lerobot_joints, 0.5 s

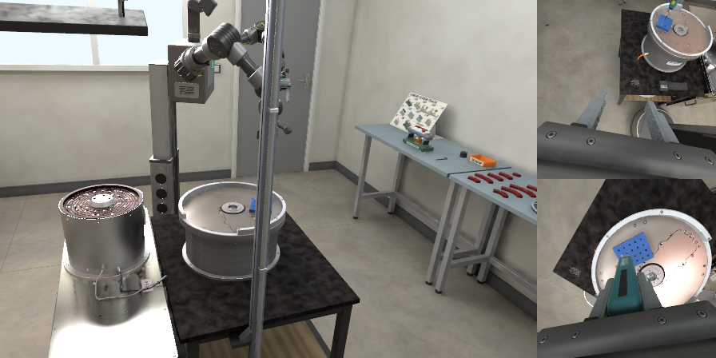R joints -44 129 -1 95 -36 23 140, 449 -590 1134, 0 0 -100, -29 -96 0, 34. L joints 115 30 -124 115 -22 8 -82, 512 51 1235, 11 -63 -77, -98 -18 0, 60. Torso joints 938. Base. Camera 431 -2162 1711, 2 92 -39, 100 1 6
{"right_j1.pos": -44.2, "right_j2.pos": 129.4, "right_j3.pos": -0.7, "right_j4.pos": 94.9, "right_j5.pos": -36.4, "right_j6.pos": 23.0, "right_j7.pos": 140.1, "right_grip.pos": 31, "left_j1.pos": 115.1, "left_j2.pos": 29.8, "left_j3.pos": -123.9, "left_j4.pos": 114.8, "left_j5.pos": -22.1, "left_j6.pos": 7.7, "left_j7.pos": -81.5, "left_grip.pos": 54, "t1.pos": 937.5, "forward.pos": 0.0, "left.pos": 0.0, "turn_left.pos": 0.0}

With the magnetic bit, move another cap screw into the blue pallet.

{"right_j1.pos": -19.3, "right_j2.pos": 126.2, "right_j3.pos": -18.9, "right_j4.pos": 104.0, "right_j5.pos": -42.3, "right_j6.pos": 23.8, "right_j7.pos": 131.9, "right_grip.pos": 0, "left_j1.pos": 115.1, "left_j2.pos": 29.9, "left_j3.pos": -123.9, "left_j4.pos": 114.7, "left_j5.pos": -22.0, "left_j6.pos": 7.9, "left_j7.pos": -81.6, "left_grip.pos": 54, "t1.pos": 937.3, "forward.pos": 0.0, "left.pos": 0.0, "turn_left.pos": 0.0}
